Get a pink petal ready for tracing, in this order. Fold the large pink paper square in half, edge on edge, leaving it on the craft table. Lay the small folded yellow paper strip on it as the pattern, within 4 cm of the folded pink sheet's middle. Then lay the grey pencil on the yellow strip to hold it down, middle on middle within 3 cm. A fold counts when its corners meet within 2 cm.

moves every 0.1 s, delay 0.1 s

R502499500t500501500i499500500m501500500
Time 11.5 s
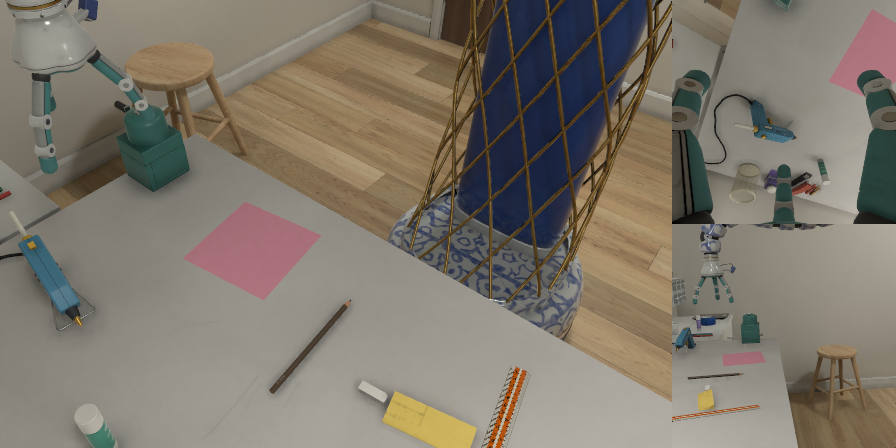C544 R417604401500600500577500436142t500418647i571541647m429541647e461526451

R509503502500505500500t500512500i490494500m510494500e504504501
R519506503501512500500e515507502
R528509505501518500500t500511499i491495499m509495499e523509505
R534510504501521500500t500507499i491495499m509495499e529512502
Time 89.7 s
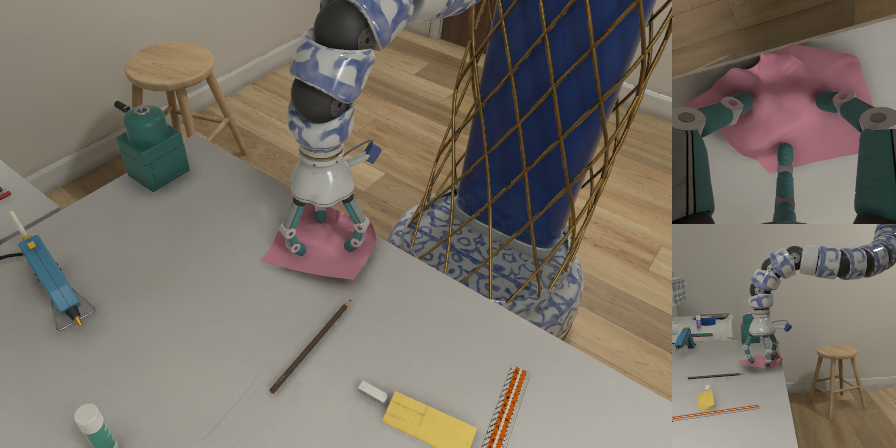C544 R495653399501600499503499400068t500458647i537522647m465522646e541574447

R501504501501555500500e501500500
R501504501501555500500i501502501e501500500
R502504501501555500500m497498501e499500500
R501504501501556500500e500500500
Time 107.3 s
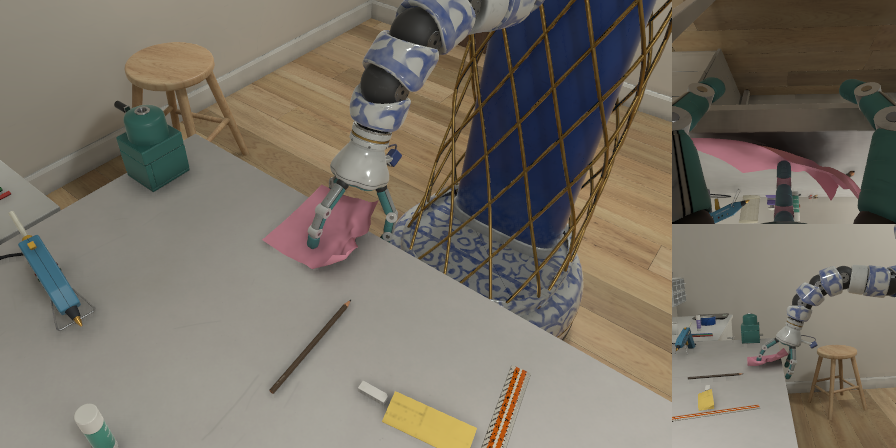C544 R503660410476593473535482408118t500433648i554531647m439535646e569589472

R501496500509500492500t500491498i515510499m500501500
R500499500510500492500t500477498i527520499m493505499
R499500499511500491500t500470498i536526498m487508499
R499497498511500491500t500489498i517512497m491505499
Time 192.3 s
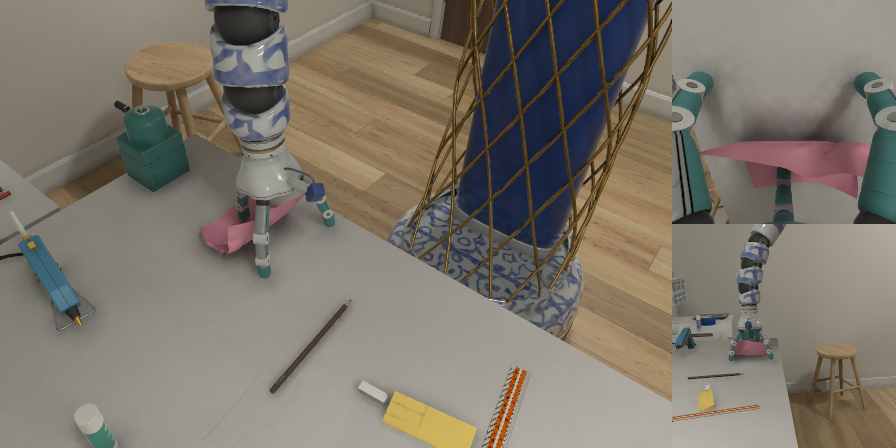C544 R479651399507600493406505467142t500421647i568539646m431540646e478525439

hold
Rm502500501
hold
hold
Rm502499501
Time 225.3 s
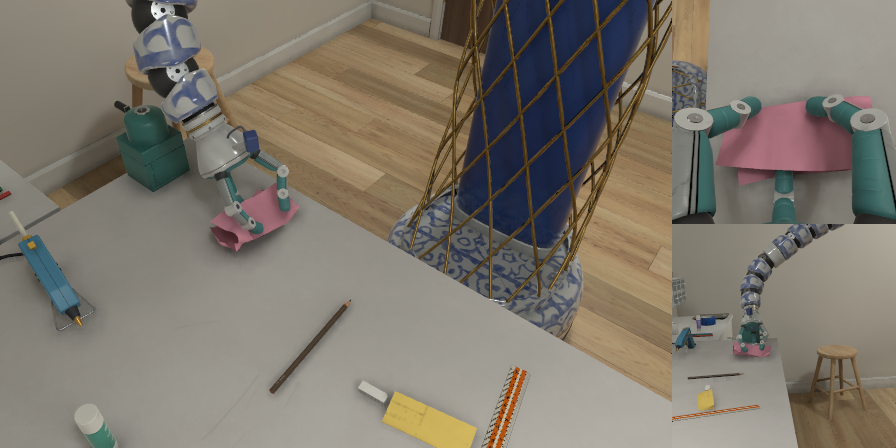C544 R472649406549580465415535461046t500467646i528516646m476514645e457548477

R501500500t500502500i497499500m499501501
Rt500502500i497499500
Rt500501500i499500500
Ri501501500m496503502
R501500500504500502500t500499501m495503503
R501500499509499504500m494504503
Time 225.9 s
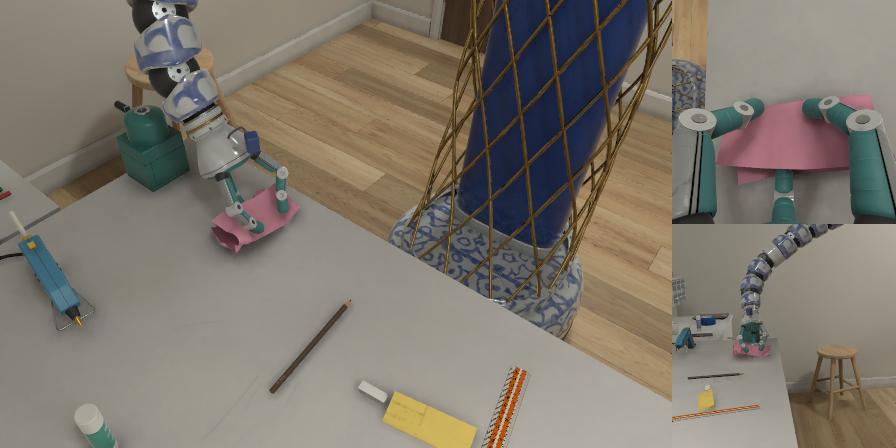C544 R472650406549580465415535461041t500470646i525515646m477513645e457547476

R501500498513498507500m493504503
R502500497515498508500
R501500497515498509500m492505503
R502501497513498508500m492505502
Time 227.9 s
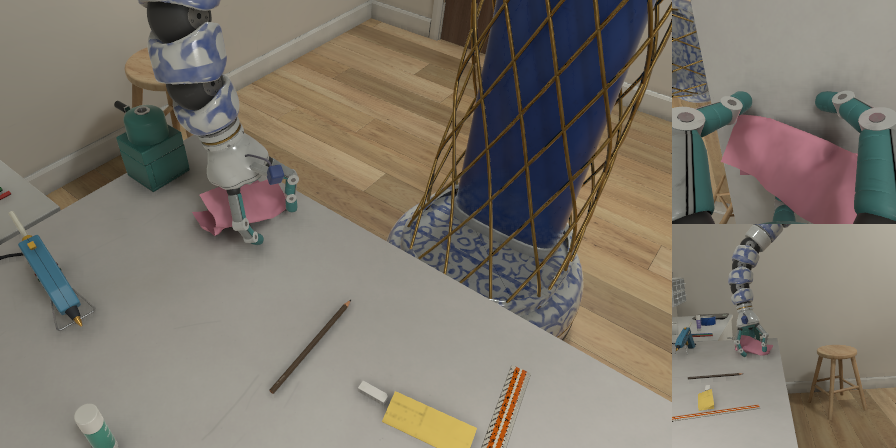C544 R472650407528596500409527468072t500457647i537521647m460524645e464530447

Rm490506502
Rm492505502
Rm493504502
Rm494503502
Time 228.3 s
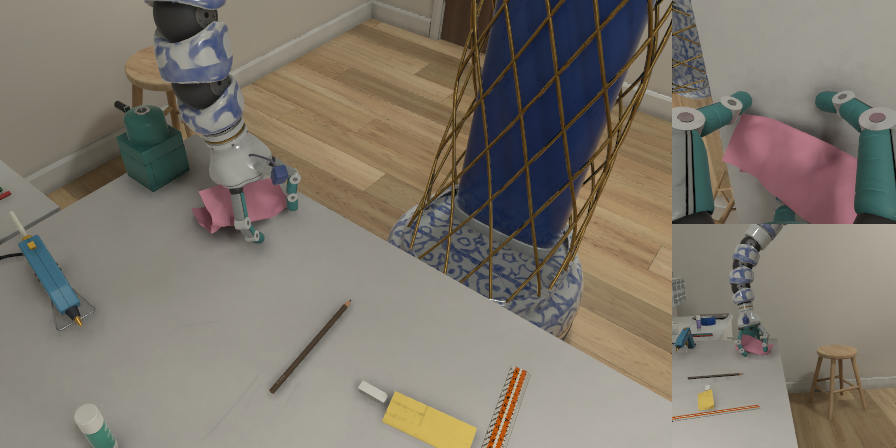C544 R473650408526597502409525468074t500457647i537521647m458526646e465528445

Rm495502502
Rm497501502
Rm499500501
R502503501498500498500m500499501
R502501499494501496500m501499501
R503499497489502493500m502498501
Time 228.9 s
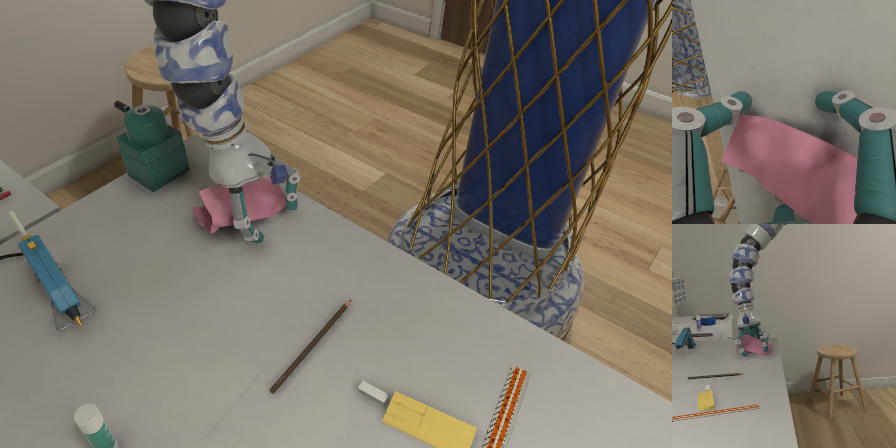C544 R472650408526597501408525468074t500457647i537521647m457525647e464528446

R508498493484502490500m503498501
R513497489480502489500m505498501
R518496485478502488500m506499500
R521495483477502488500m506500500
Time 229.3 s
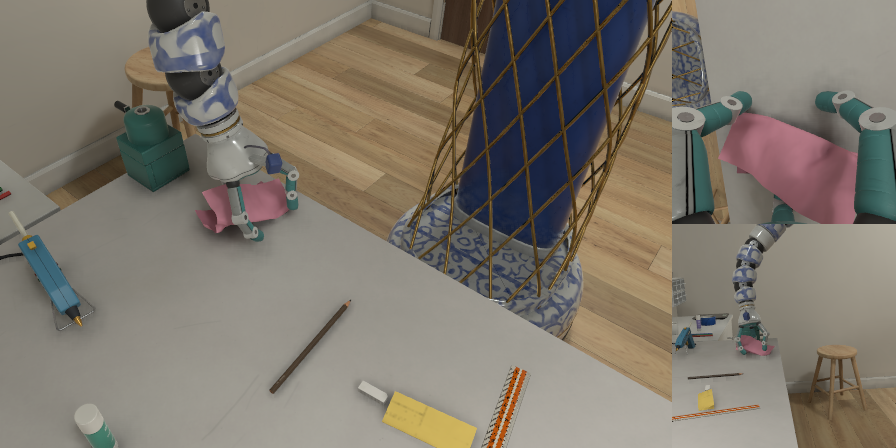C544 R474649406534593486410527466072t500457647i537521647m459521647e461532458

R519494483478501487500
R514493486479501487500
R507493492481501486500m500502500
R502493497483501486500m499501500
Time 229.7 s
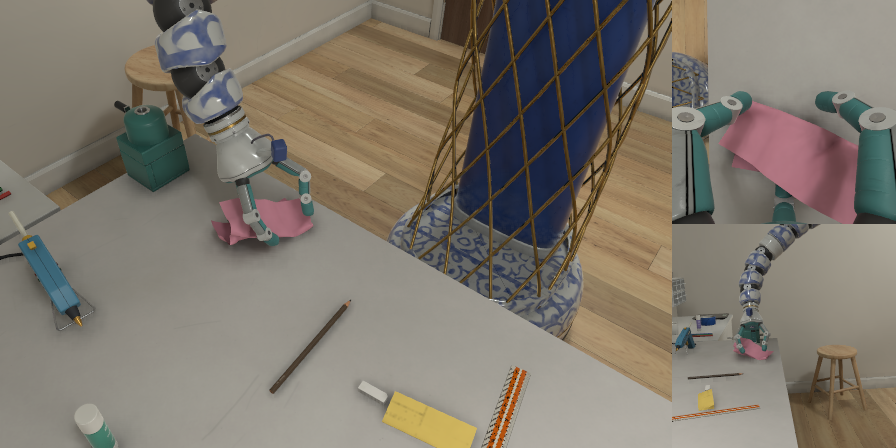C544 R480647400546582466414531460069t500457647i537521647m464521647e461544472

R497493502485501486500m499500500
R497496504487500487500
R497498504492500490500
R500499503
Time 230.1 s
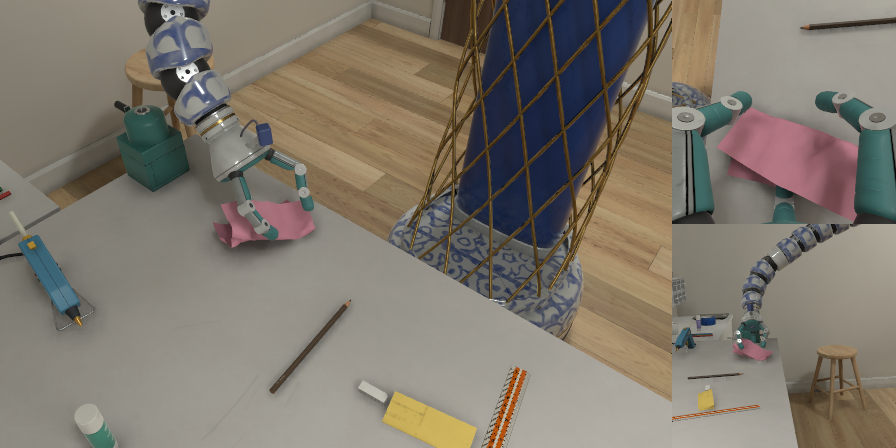C544 R480645400555569454418537456070t500457647i537521647m463522647e461554480

hold
R502499501499500500500
R500499500
hold
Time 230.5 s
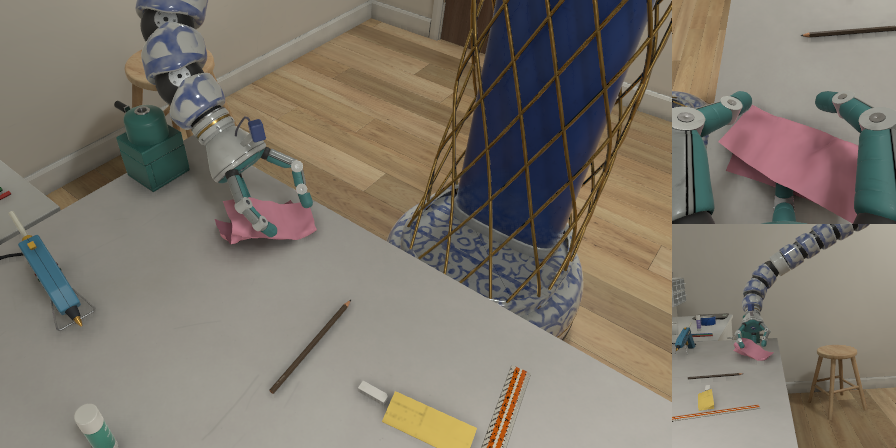C544 R479645400559565452420539455070t500457647i537521647m463522647e462558482

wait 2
R501499501
R497499504
R492500509
R487500515
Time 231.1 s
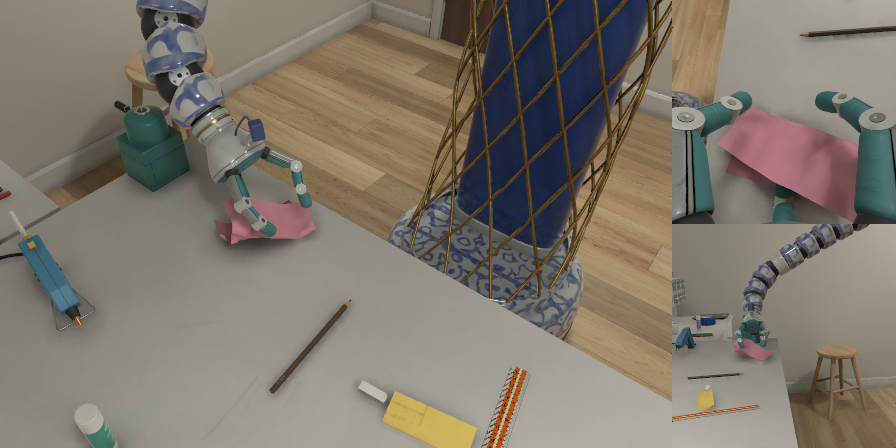C544 R479645401559565452420539455070t500457647i537521647m463522647e462558483

R484499520
R483498521501500501500
R484496520503500503500e487487513
R488493516506500506500e489477508
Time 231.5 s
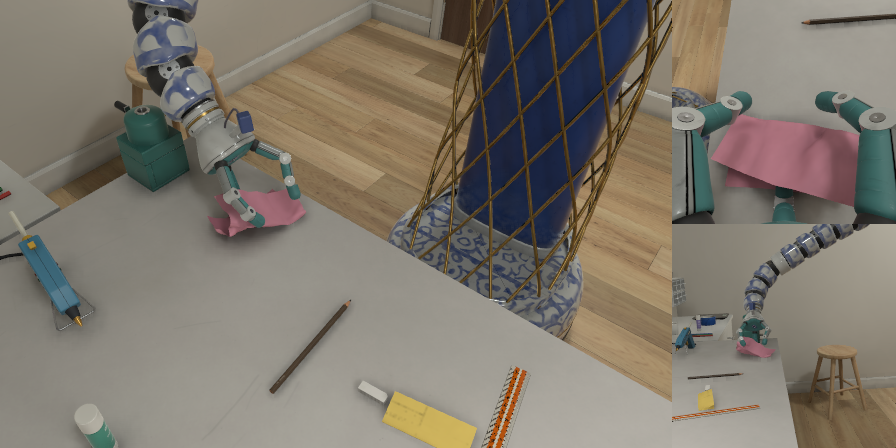C544 R474645406558565452419538455070t500457647i537521647m463522647e459557486

R492489513508500509500e489465503
R496485508510500511500
R498482504511500513500
R504481501511499512500
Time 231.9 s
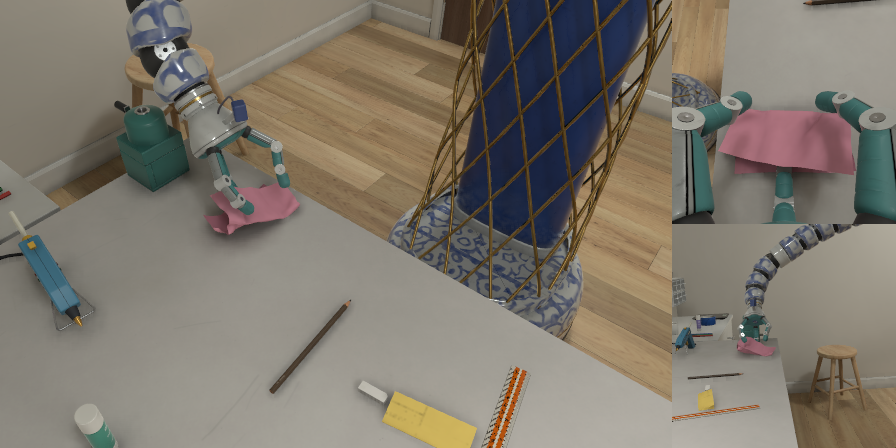C544 R470641411551575458416534458070t500457647i537521647m463522647e454543486

R504484501509500511500
R504488499507500508500
R505491499506500506500
R505493498505499505500
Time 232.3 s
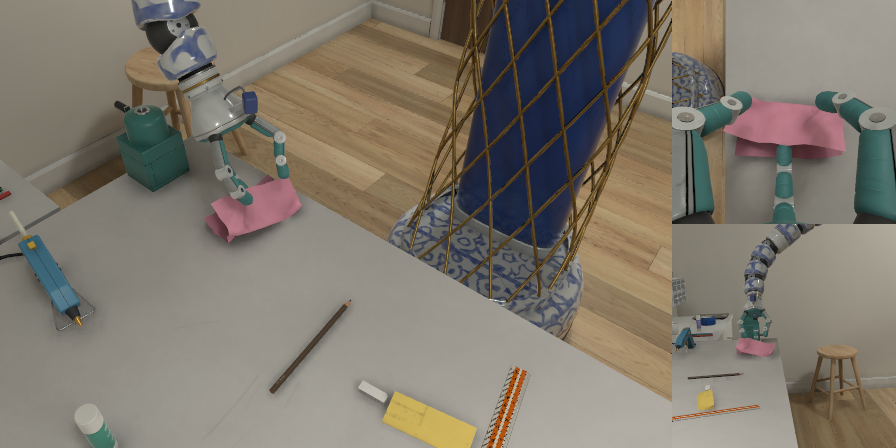C544 R470637411542584466412528461070t500457647i537521647m463522647e456530481

R506494498504499505500e502472473
R509494497504499504500e503468467
R507493497504500505500e505462460
R501492498505501506500e507463461
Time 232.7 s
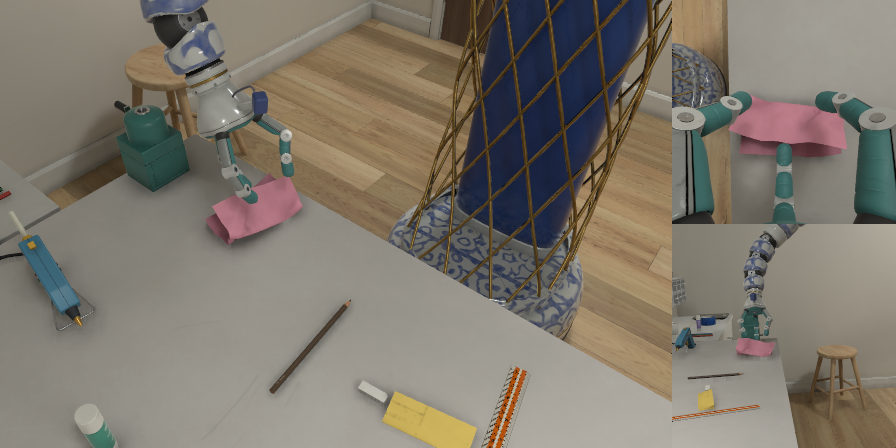C544 R472635410539587469411526461070t500457647i537521647m463522647e456525475

Re505474471
R498496500
hold
hold
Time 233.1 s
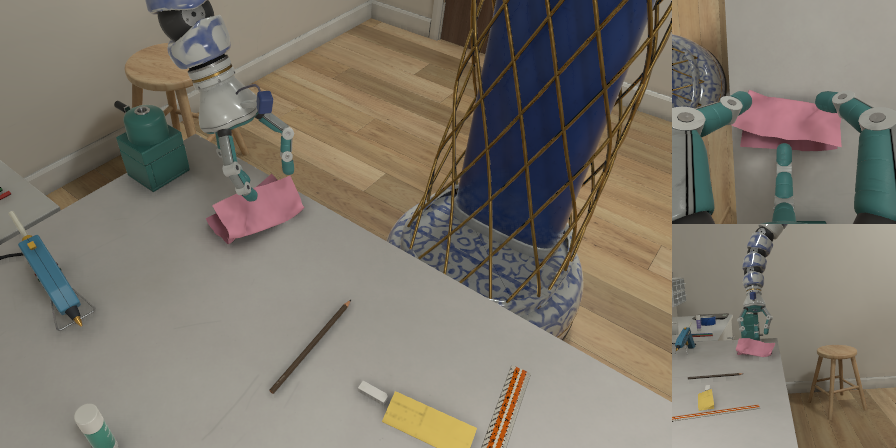C544 R472634410534590473410523463070t500457647i537521647m463521647e458515466

hold
hold
hold
R507500504501495502500t500494500i506504500m494503500
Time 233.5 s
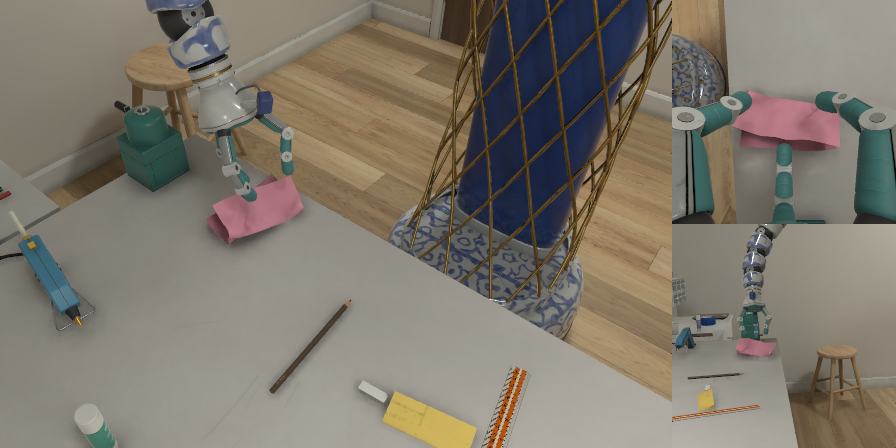C544 R471634410534590473410523463070t500457647i537521647m463521647e458515465

R513501509502489503500t500492500i507504500m493504500e508492486
R518502512502485504500e512489479
R519502514503483504500e513489475
R518503514503483504500e513492479
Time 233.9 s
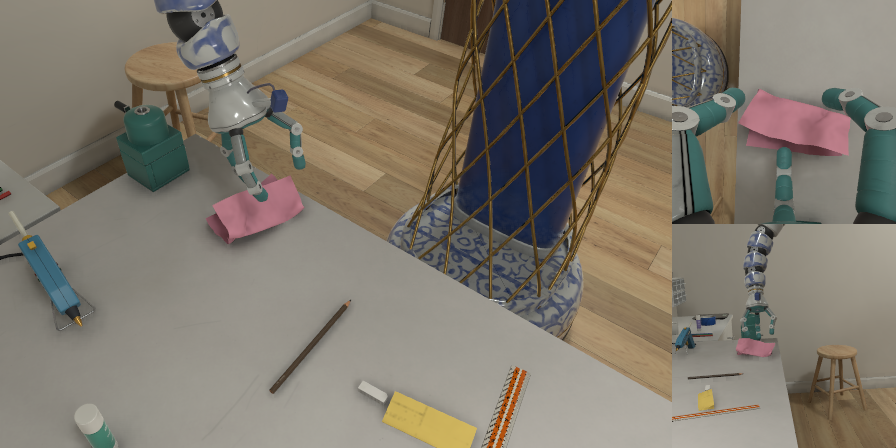C544 R476635413534592479415520451084t500449647i543525647m457525647e462512461

R518504513502483503500e512495482
R518506512501483502500e510499484
R517507513501484502500
R515510511501486502500
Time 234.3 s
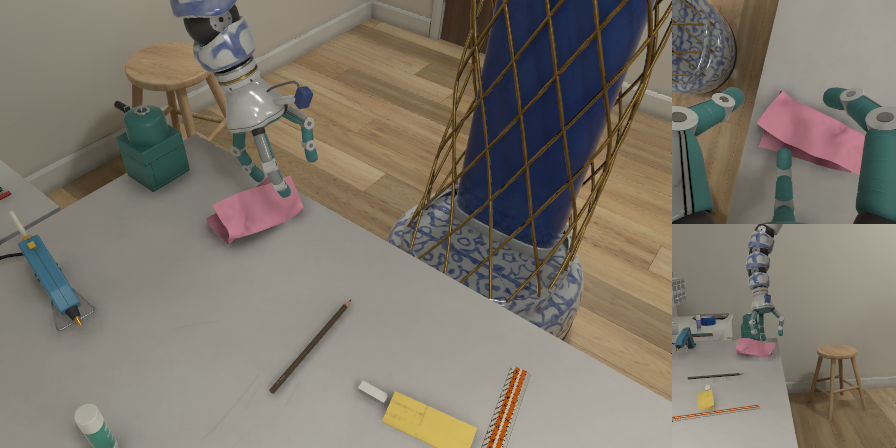C544 R481637418535593487425519436085t500449647i544525647m457525647e466511456

R511513509501488501500
R507516505
R504518503
R502518501
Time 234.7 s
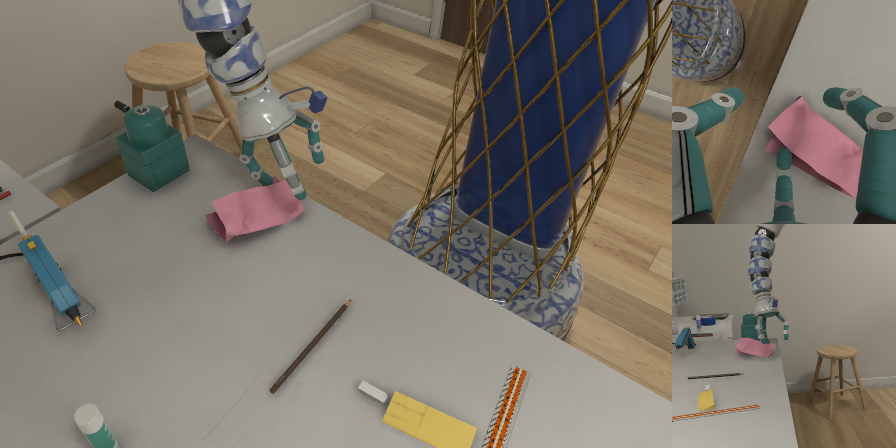C544 R484641420535593491432519429085t500449647i544525647m457525647e466514454

R501517501500499499500
R499515502e491520506
R498512502499500498500
R499509502
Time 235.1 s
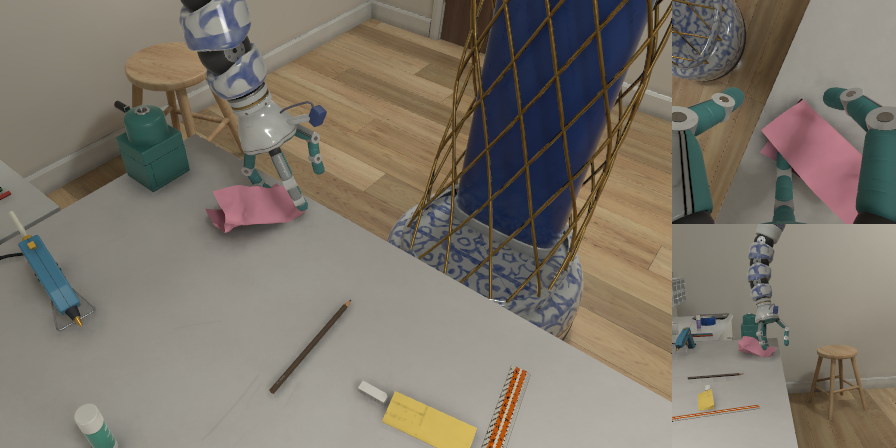C544 R483647420537593491433520429085t500449647i544525647m457525647e463521454

R500507502e495512509
Re497509505
R501503500m497501501
R501502499500500499500m496501501
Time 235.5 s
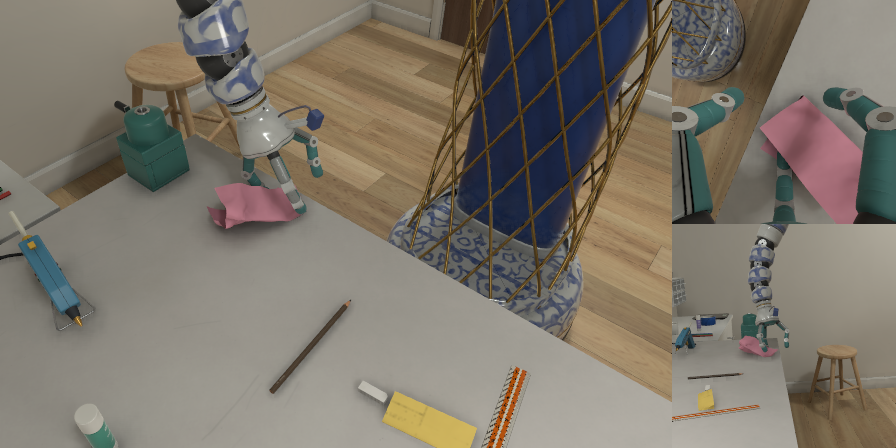C544 R483648421537593491433520429083t500449647i544525647m460524646e462523456

Rm495502501
Rm494502501
Rm493503501
R502502499501499500500m492503501
R503503499503497502500m491503501e504504493
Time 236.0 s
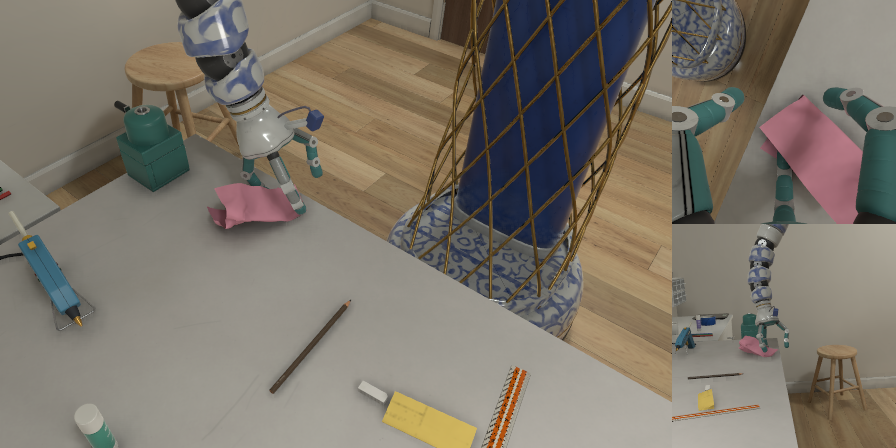C544 R483649421537593492433520429083t500449647i544525647m460524646e462523456

R504504499505496505500e511501488
R505505499507495506500m489504502e514502485
R505506500508493508500e518502479
R506507501509490511500m488504502e525501475
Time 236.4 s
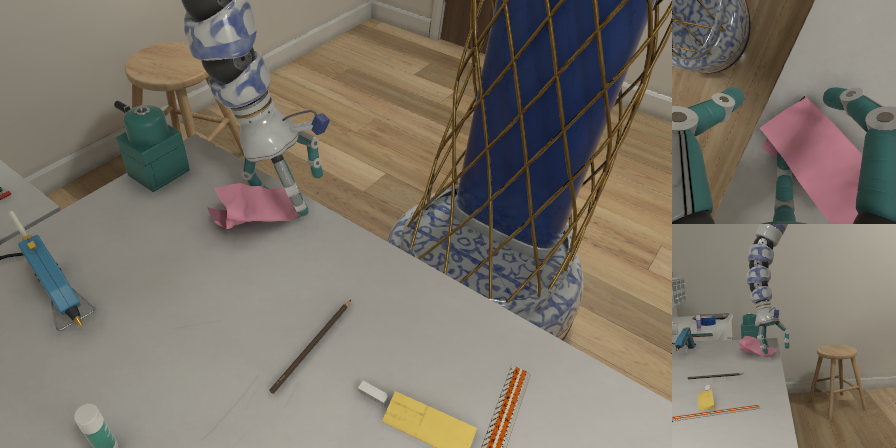C544 R484649421531595499435520427083t500449647i544525647m460525646e467522450

R506508501508490512500m487504502e527502475
R505508501506493510500m486504501e522504479
R504507500504497507500m485504501e515505487
Rm484505501e507505493
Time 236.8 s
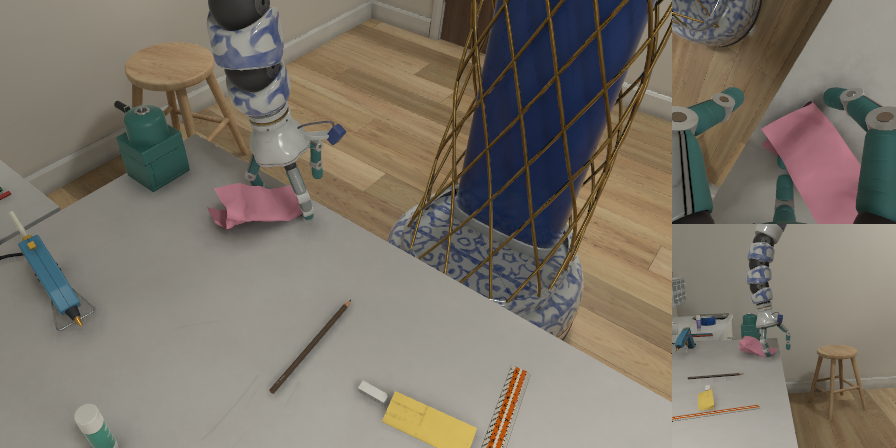C544 R484651422519598509440518422083t500449647i544525647m460524646e475521444

hold
Rm485506501
R502504501
Rm487507501
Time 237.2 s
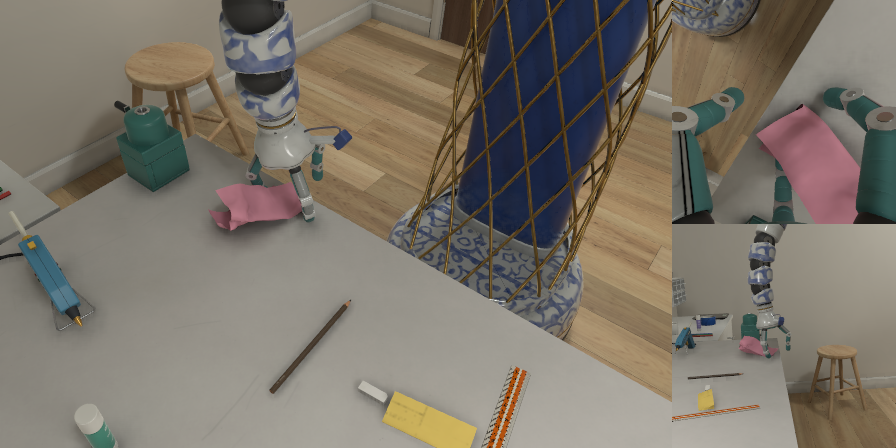C544 R484651421514598511440517422086t500449647i544525647m455524646e478521441

hold
hold
R503504501500500497500m491507501
hold
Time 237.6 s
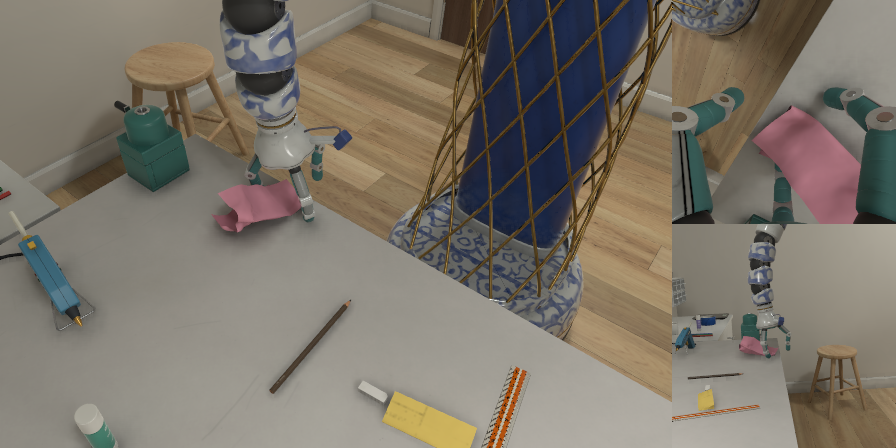C544 R484651421514599511440517422088t500449647i544525647m452525647e478521441

Rm494506501
Rm496505501
Rm498504501
R503505501m500503501
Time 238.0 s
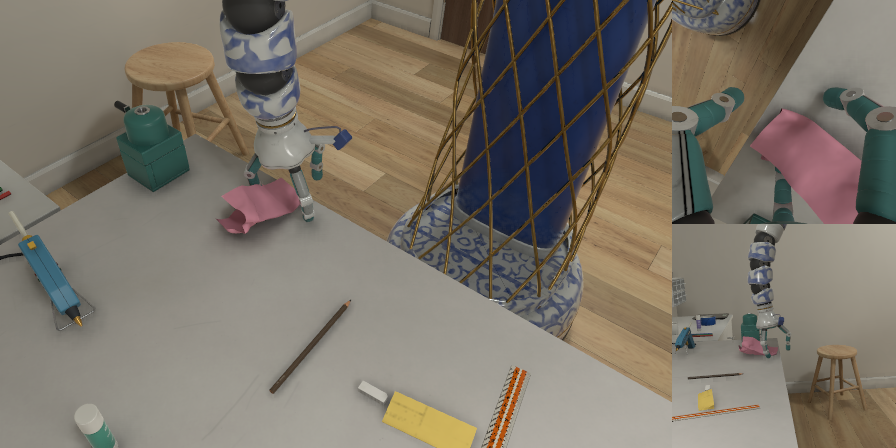C544 R484651422513599511439517422090t500449647i544525647m449528646e478521441

Rm502503501
Rm503502501
R502505501501500497500t500510500i496498500m509497501
R500505501m511495501e491510506
R499505501502500497500t500505500i496498500m512495501e490513508
R498505501501500496500t500503500i496497500m512494501e487515513
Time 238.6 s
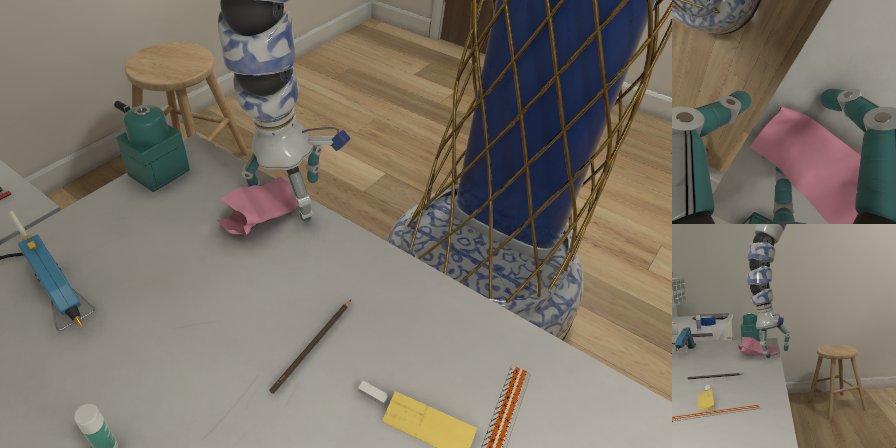C544 R483651422513598512440517422080t500457647i541524647m452526646e478521441

R498505501500500495500i496497500m511494501e485515517
R498505501499500493500i499499500m502500501
R499504501499500493500t500504499i496498499m505498501
R500504501499501494500t500505499i496498499m505499501
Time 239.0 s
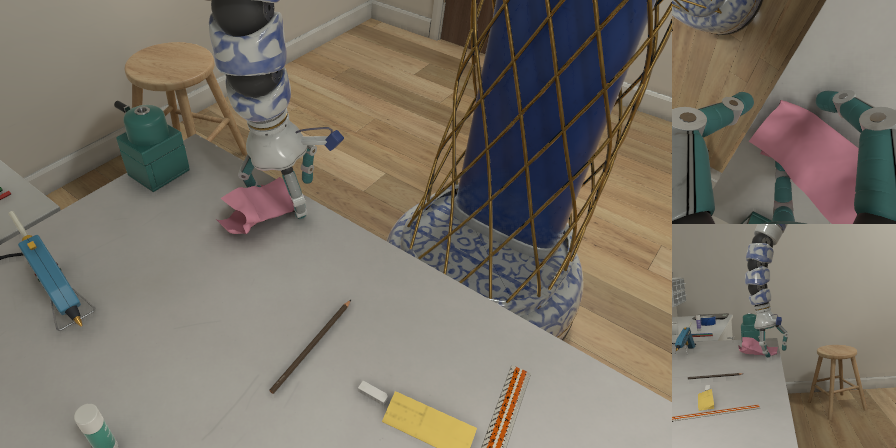C544 R481651422515598512440519422073t500459647i538521647m457523645e475523444

Ri496498499
R503505500t500503500i497498500
Rt500496500i501501500m505499502
Rm506499502
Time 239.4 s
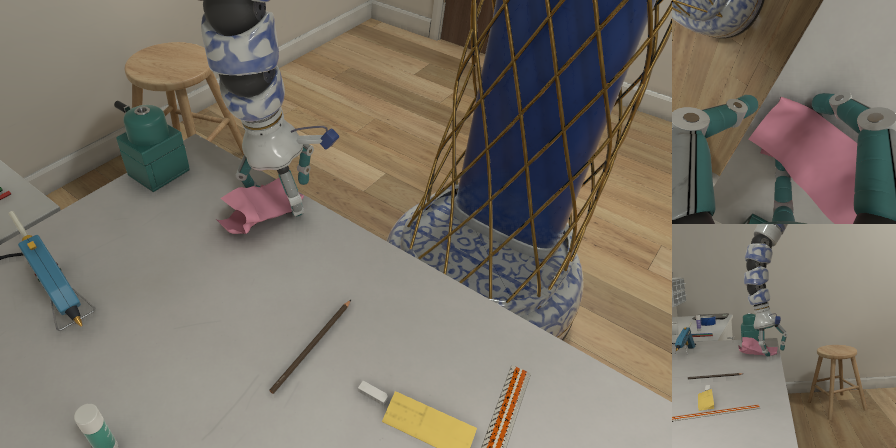C544 R481651422517598512440520423065t500463646i534519646m459522645e473524446

Rm506499503
R502504495m507499503
R500503488m506500503
R498503481m505501503
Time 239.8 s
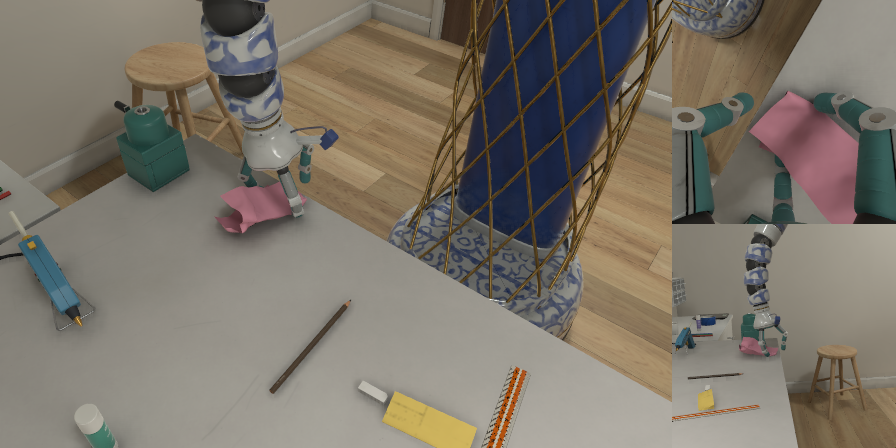C544 R480651422517598512440520423065t500459646i535521646m464518645e473524446

R496503476m504504503
R495502476m501507503
R494502479m498509503
R493499484498499501500m497510503
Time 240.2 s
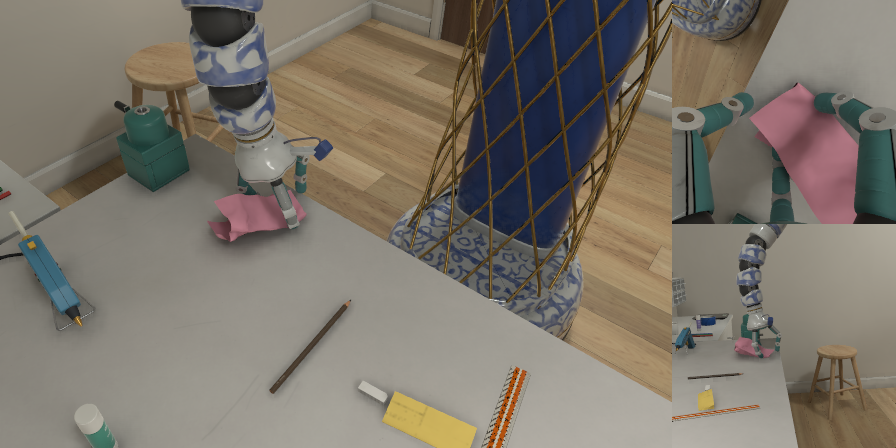C544 R479652415519597512440521423060t500459646i535521646m471512646e472527443

R493495490497499504500m493513503
R491490498m492515502
R489484503499500502500m492513501
R487478506500500501500m495506500
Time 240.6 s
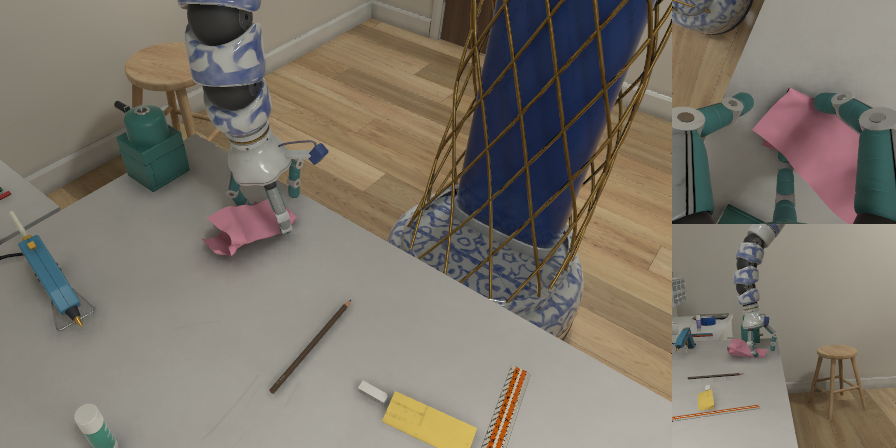C544 R476650412516598511440518422066t500459646i535521646m466524648e472526442

R488474507501499503500m499497499
R490473508503498508500m500494499
R492473508506498513500
R495480506505499512500m501497499
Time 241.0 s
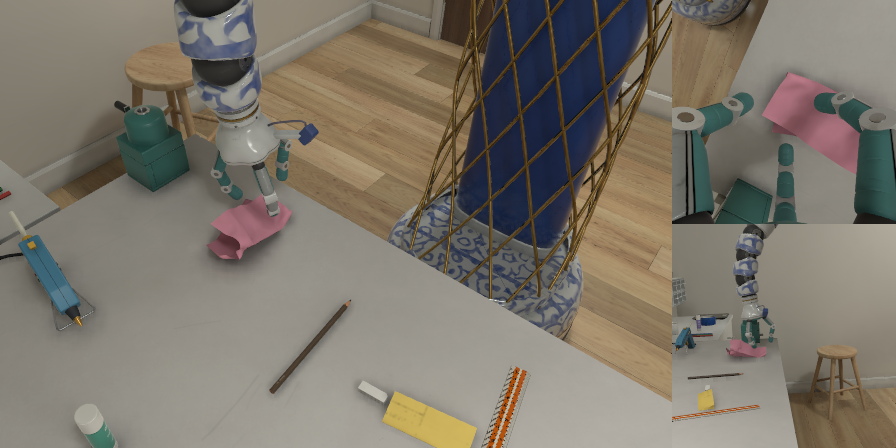C544 R472642414511599512440516422067t500459646i535521646m464523647e471518442

R498488502503499508500
hold
R501499502
hold
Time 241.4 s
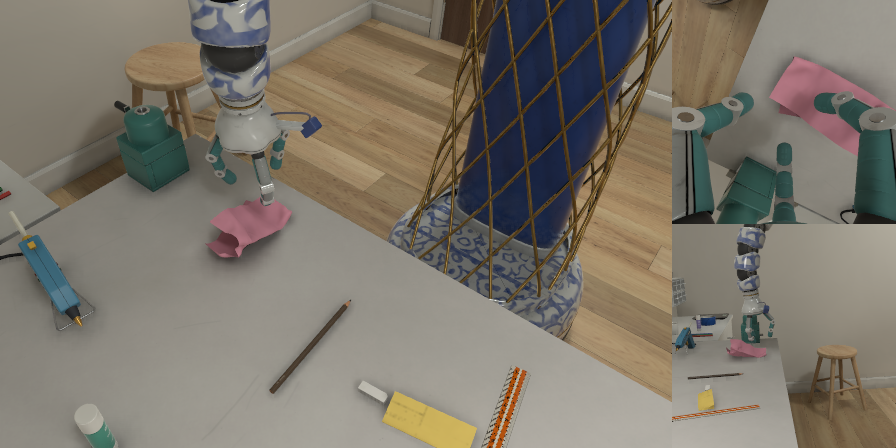C544 R470638415502599515439513422066t500459646i535521646m465521647e477511438

hold
hold
R500508508502500500500
R499517515504500500500
R500525515e494524500
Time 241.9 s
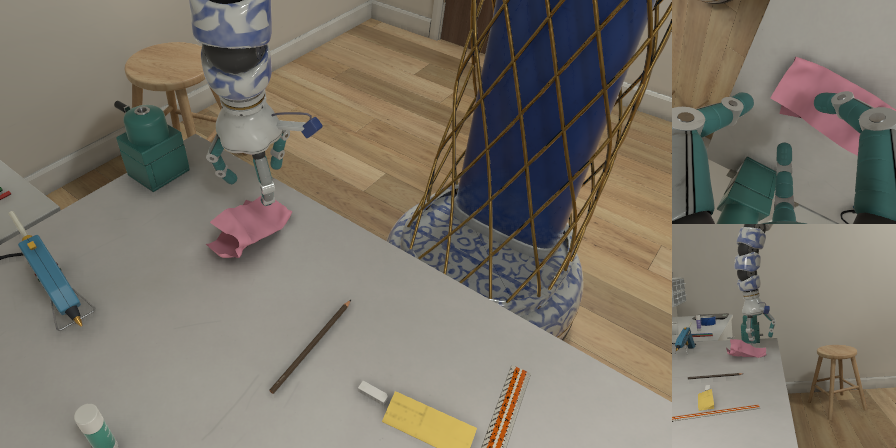C544 R470639416502599516440514421066t500459646i535521646m465521647e477511437

R501526509e494530507
R500523504501500501500e495528510
R501519501e496525510
R501514500e498519506
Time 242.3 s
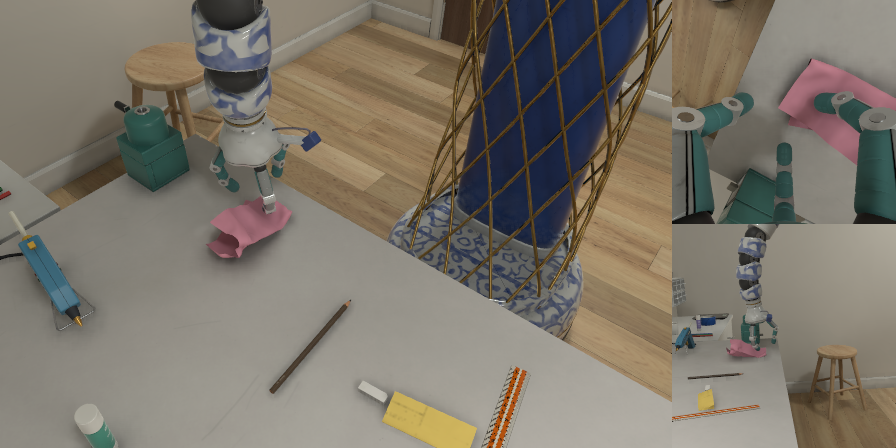C544 R470647420502598519439516422066t500459646i535521646m465521647e475520439

R499509499
R500506500
hold
Ri500500501
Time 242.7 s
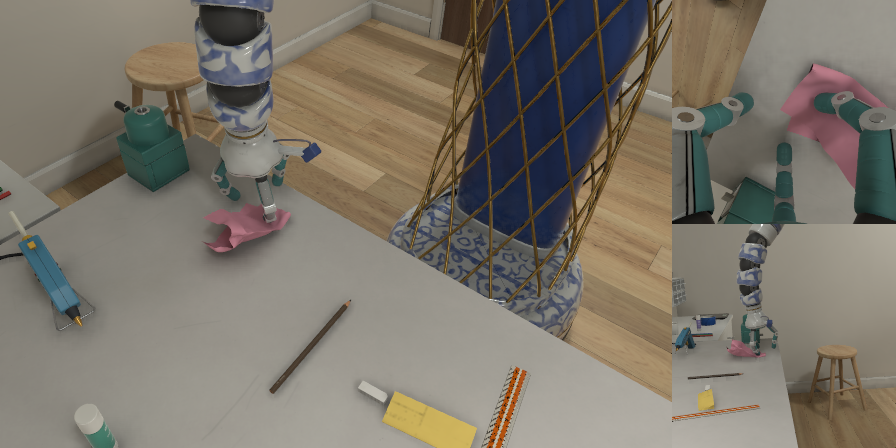C544 R469651420501598519439516422066t500459646i535520646m465521647e475524440

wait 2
R502502501i501501502
R502503501502500501500
R500503501
R498503502
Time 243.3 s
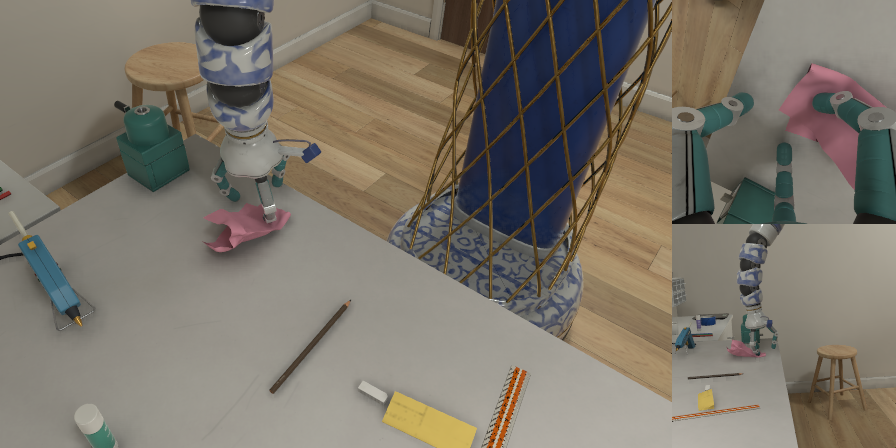C544 R469651419501598519439516422065t500459646i535519646m465521647e475525440

R496503503i502503502
R495503504i501504502
R494503504
R494503504i500506502
